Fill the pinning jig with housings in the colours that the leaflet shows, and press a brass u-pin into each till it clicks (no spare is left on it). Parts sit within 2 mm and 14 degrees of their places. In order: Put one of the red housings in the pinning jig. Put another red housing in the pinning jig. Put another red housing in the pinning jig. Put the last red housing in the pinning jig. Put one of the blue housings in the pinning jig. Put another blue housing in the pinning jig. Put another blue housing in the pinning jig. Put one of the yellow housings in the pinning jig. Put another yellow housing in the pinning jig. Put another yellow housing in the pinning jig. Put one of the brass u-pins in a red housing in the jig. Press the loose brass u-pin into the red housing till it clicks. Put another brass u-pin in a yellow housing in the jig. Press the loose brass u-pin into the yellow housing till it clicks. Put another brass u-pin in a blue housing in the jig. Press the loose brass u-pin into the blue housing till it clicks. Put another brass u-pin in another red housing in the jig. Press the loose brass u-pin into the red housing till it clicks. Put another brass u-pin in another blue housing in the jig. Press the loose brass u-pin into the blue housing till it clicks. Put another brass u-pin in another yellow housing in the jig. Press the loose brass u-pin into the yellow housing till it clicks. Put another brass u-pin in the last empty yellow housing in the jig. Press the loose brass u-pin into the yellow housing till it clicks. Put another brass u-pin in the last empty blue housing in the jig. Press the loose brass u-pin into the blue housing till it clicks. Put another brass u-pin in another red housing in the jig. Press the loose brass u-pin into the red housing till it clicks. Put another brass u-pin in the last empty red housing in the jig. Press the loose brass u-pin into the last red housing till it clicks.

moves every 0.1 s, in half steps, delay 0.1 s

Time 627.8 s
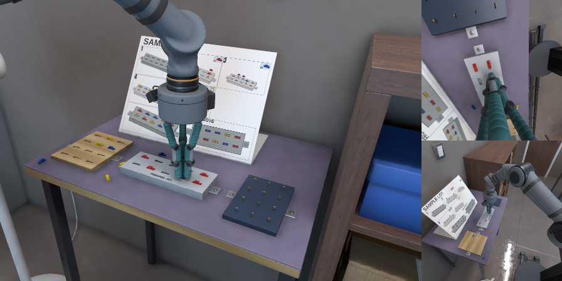C528 R489599404500600500509500400008e446495376

R500508500
R500506500
R500504500
hold
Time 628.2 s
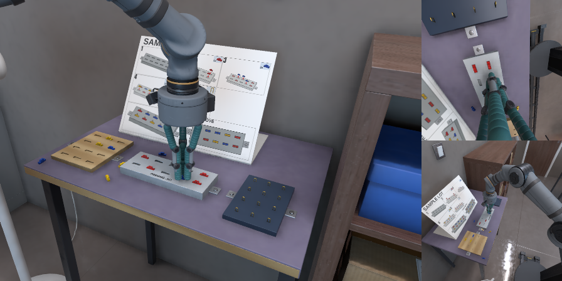C528 R489600404500600500508500400008e447495376

hold
hold
R500500500500500500506
hold
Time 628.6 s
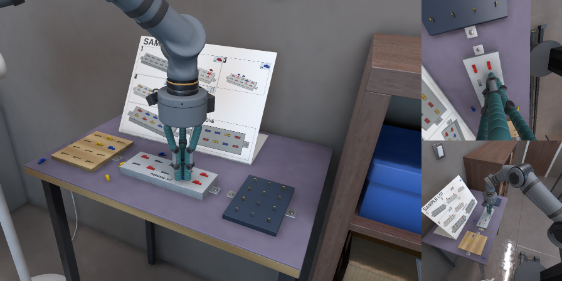C528 R489601404500600500508500400009e447496376

hold
hold
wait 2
R500492500
R500486500500500500511
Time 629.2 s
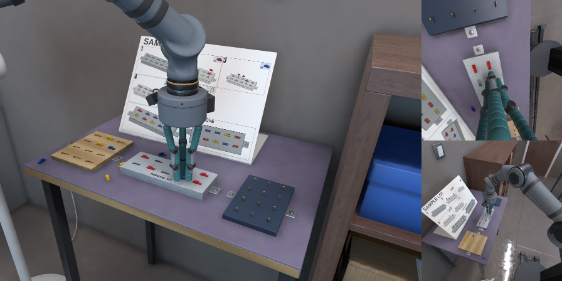C528 R489601404500600500508500400015e447496377

R499480502
R495478503
R478484513
R460494526
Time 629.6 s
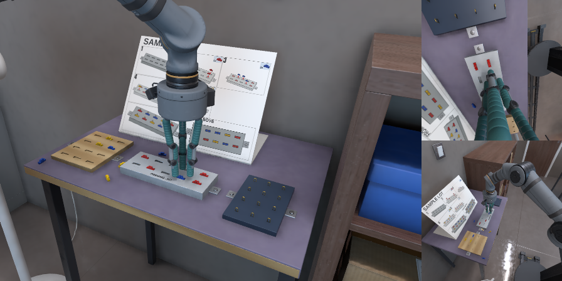C528 R488597404500600500508500400026e445493376

R437498544
R419500557
R408500564
R404500568
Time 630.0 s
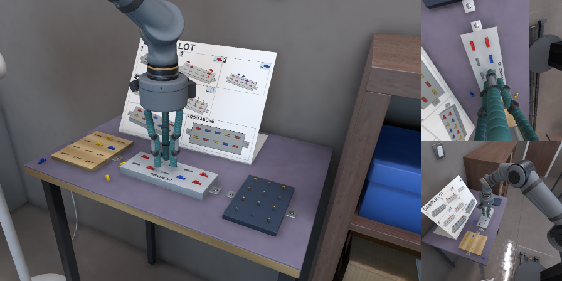C528 R475596413500600500508500400026e437489382

R402500567
R404500566
R411500564
R419500557
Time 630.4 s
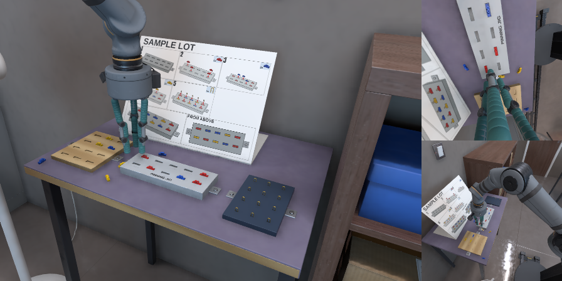C528 R454596427500600500508500400026e423487392

R433500546
R451500534
R471500520
R485502511
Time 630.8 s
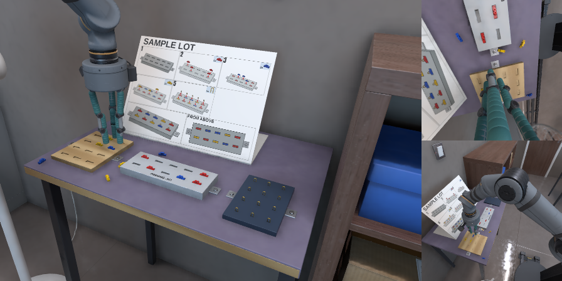C528 R440596438500600500508500400026e413487398

hold
R499502502
R500502500
hold
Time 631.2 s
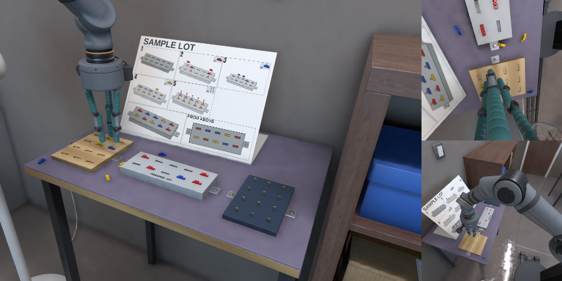C528 R437596439500600500508500400026e411487399

R501500498
hold
hold
hold
R504504498500500500490
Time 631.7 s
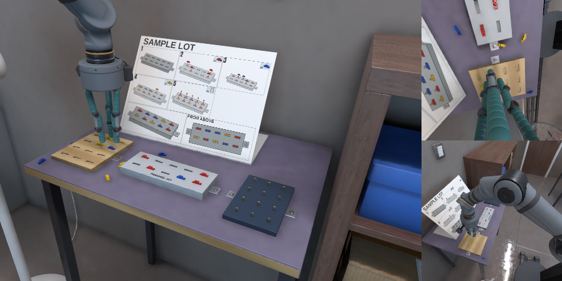C528 R438596439500600500508500400026e412487399

R508510496
R508514496
R504516498
R501518498
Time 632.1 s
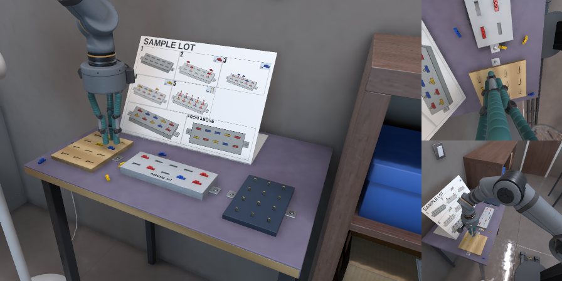C528 R439598438500600500508500400016e413489399

R500518500
R502512501
R499506502
R500504500
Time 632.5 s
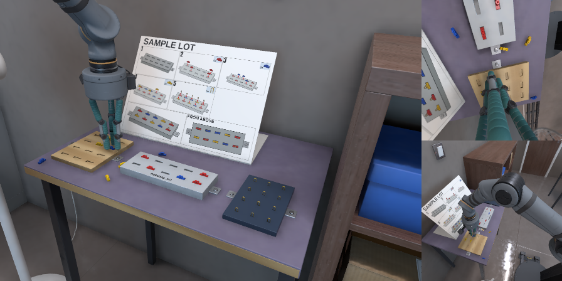C528 R439602438500600500508500400016e413491400

R498504499
hold
hold
hold
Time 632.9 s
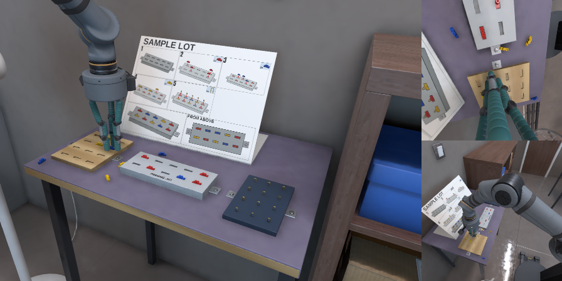C528 R439602438500600500508500400016e414491400

R500500500500500500492
hold
hold
hold
hold
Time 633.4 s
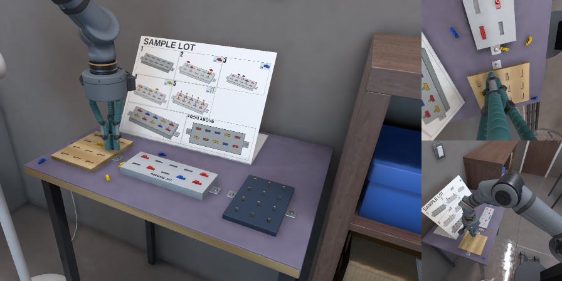C528 R439602438500600500508500400009e414491400

R500500500500500500497
hold
hold
R500492500
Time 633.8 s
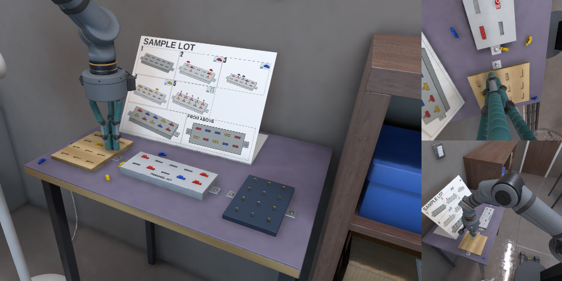C528 R439602438500600500508500400008e414491400

R500484500
R503474500
R508472496
R527478486
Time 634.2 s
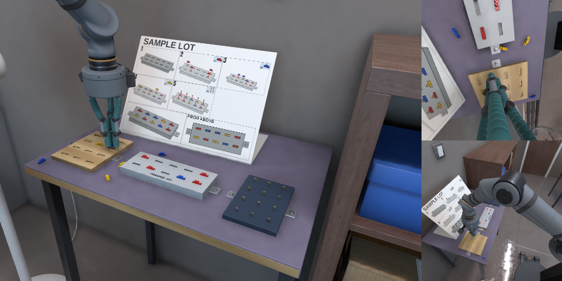C528 R439599438500600500508500400008e413489399

R550488474
R577494460
R595498452
R598500449
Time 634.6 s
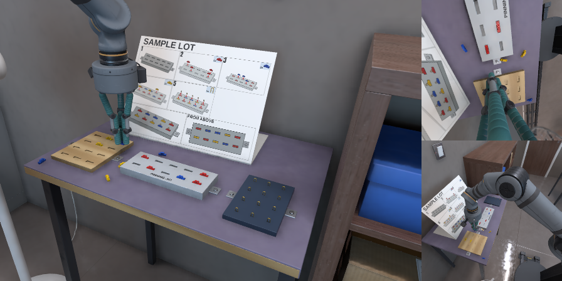C528 R449596433500600500508500400008e419488395

R591500453
R572500464
R554500472
R531504484
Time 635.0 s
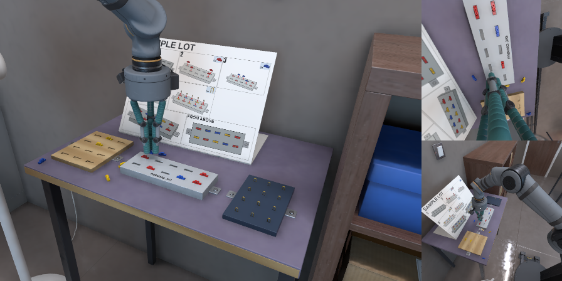C528 R469596423499600500508500400008e433491388

R516506493
R504506498
R501506498
R500504500
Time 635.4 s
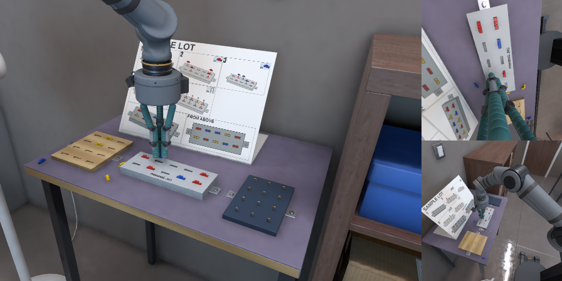C528 R473597421500600500508500400008e436493387

hold
hold
hold
hold
hold
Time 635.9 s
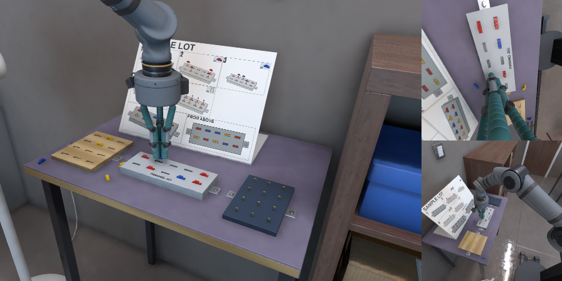C528 R473597421500600500508500400008e436493387

hold
R500506500
R500510500
R500510500
R500508500
R500506500
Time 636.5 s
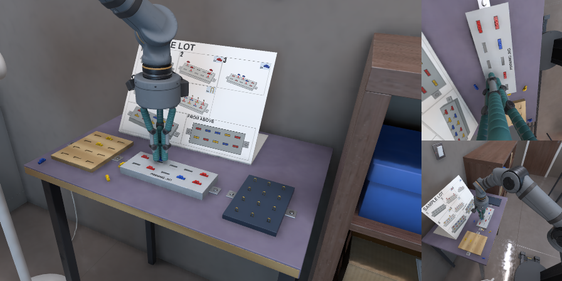C528 R474599421500600500508500400008e436494387

R500506500
R500506500
R500508500
hold
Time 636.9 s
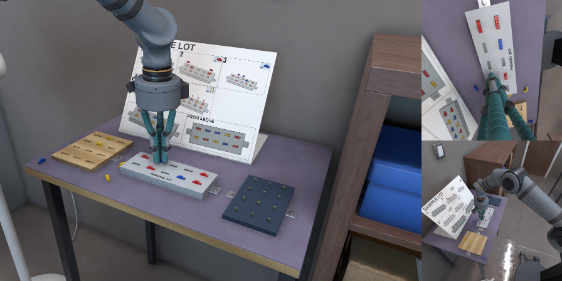C528 R474600421500600500508500400008e436495387

hold
hold
R500500500500500500507
hold
hold
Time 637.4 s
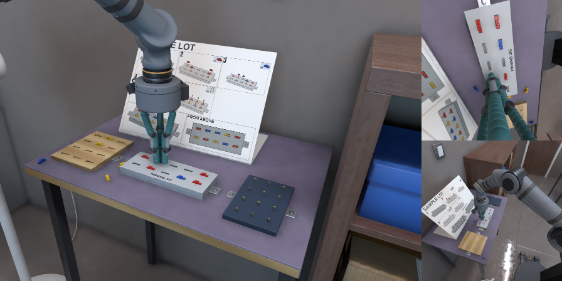C528 R474601421500600500508500400009e436495387

hold
hold
hold
R500492500
R500484500500498500511
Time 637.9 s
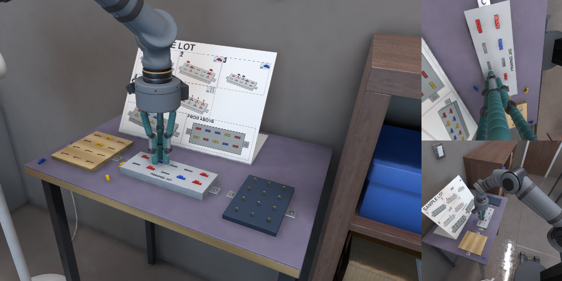C528 R474601421500600500508500400015e436495387

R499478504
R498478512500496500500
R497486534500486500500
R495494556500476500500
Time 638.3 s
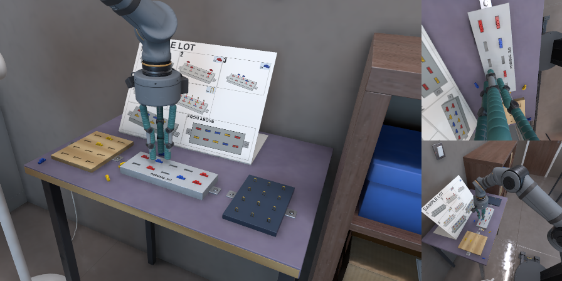C528 R473596422500600500510500401026e436493387

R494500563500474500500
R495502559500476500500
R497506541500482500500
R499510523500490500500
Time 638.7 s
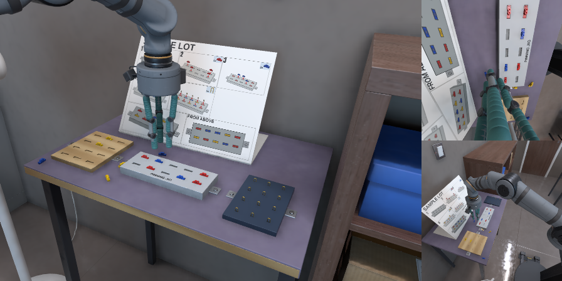C528 R472596434500600499528500404026e435503393

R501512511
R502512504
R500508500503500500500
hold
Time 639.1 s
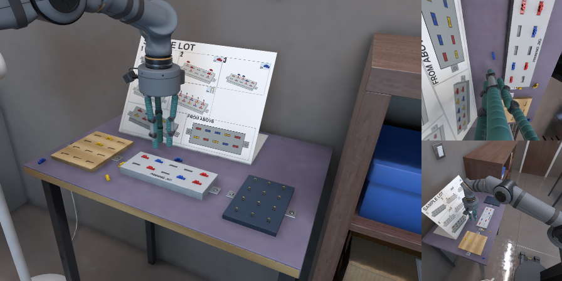C528 R472598438500600499533499405026e436508394

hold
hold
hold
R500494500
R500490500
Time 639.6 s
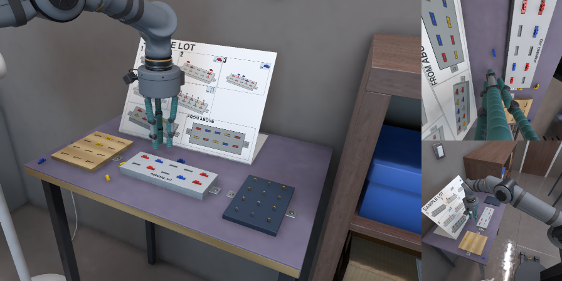C528 R472598437500600500533500405026e435507394

R500488500
R503488500
R507494495
R515498492
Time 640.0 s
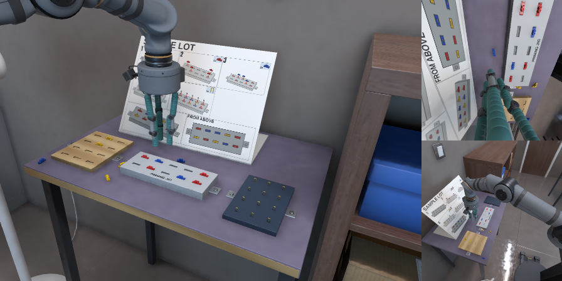C528 R472596437500600500533500405026e435506394

R532500480500498500500
R547500472501494498500
R551500470501494498500
R545500475501496498500
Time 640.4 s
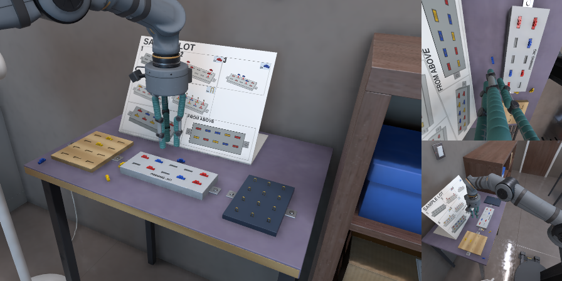C528 R478596434500600501535500406026e439507391

R528506485
R514510493
R504512498
R502512501
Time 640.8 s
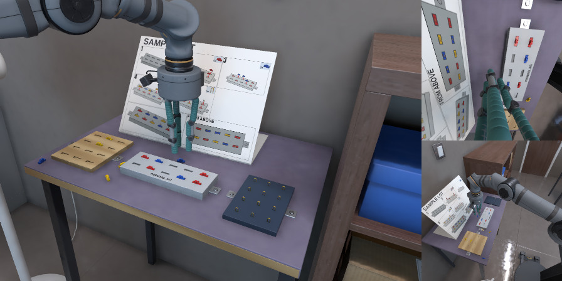C528 R485597430501600501536501407026e444511388

hold
hold
R500500500
hold
hold
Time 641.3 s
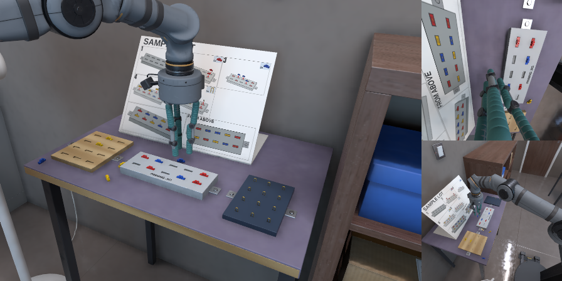C528 R485598430501600501536501407026e444512388

R500512500500500500489
R499522502500502500500
R499522502
R500518503500502500500
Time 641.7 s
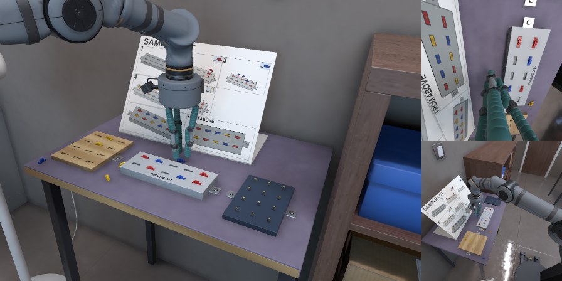C528 R485601430501600501535501406016e444514388

R500514500
R501508498
R500504500
R500504500
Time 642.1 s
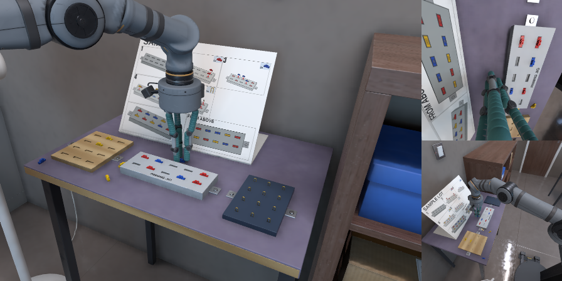C528 R485604430501600501535501406015e444516388

hold
hold
R500500500500500500493
hold
hold
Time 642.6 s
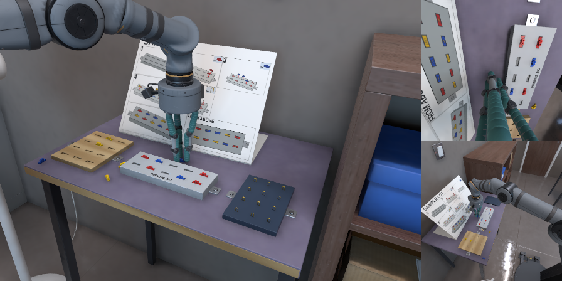C528 R485604430501600501535501406012e444517388

hold
R500502500500500500497
hold
R500500500
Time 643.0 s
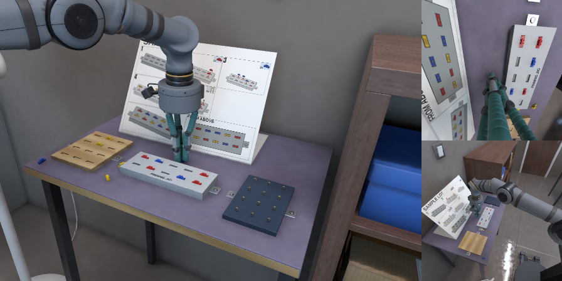C528 R485604430501600501535501406008e444517388

hold
hold
R500492500
R500480500
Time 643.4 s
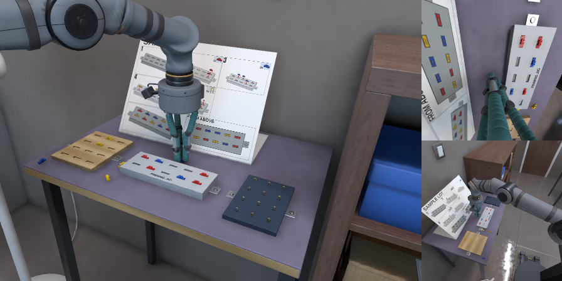C528 R485604430501600501535501406008e444517388

R500468500
R498464496500502500500
R494472479500512500500
R490480463499522502500
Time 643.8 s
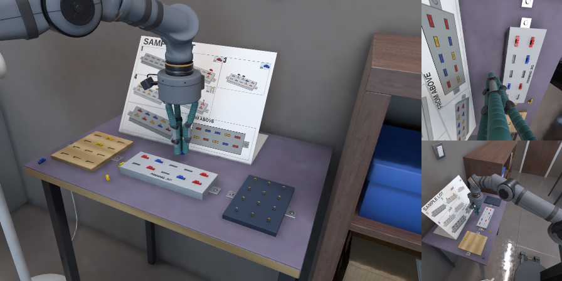C528 R485598429501600501533501406008e444512388

R487488450499530502500
R487496447499530502500e483452483
R489502460499522502500e489474488
R492504478499514502500
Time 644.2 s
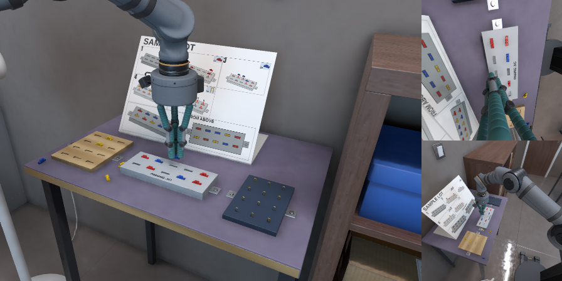C528 R483596419500600501513501401008e441498385

R498508490
R500508497497502500500
hold
hold
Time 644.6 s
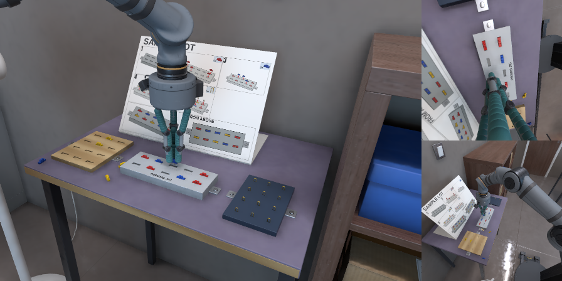C528 R482597417500600500508500400008e441497384

hold
hold
R500502500
hold
hold
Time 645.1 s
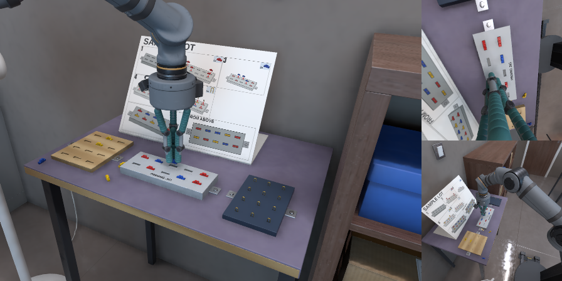C528 R482597417500600500509500400008e441497384

hold
R500504500
R500508500
R500510500
R501508498
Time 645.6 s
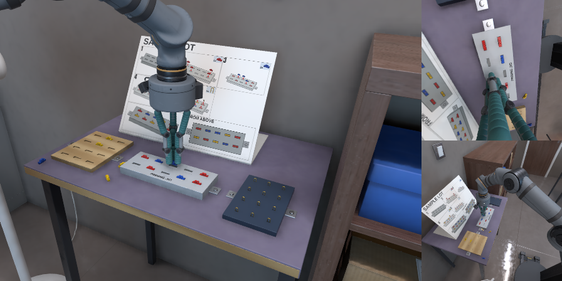C528 R482599417500600500509500400008e441498384

R501506498
R500506500
R502506501
R502506501
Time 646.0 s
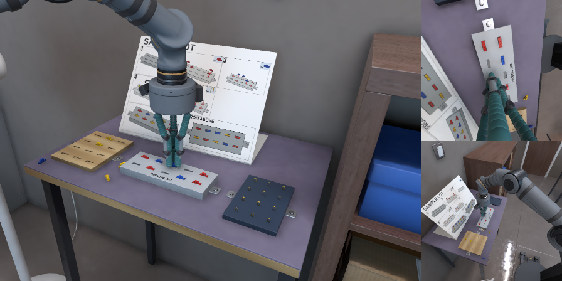C528 R482600417500600500508500400008e441499384

hold
hold
R500496500
R500488500
